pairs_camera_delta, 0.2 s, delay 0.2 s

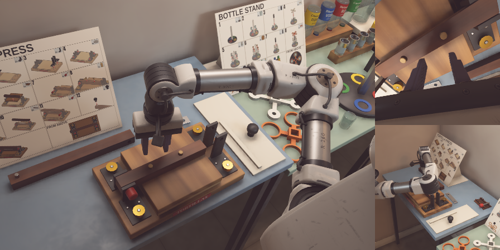R -82 58 939, -12 66 74, -96 12 -26, 42. Base. Camera 1666, 12 -66 -74

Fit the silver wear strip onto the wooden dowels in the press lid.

position x=+16 y=-51 z=+68 rotation rx=-3.6 ry=+21.7 rz=+24.5
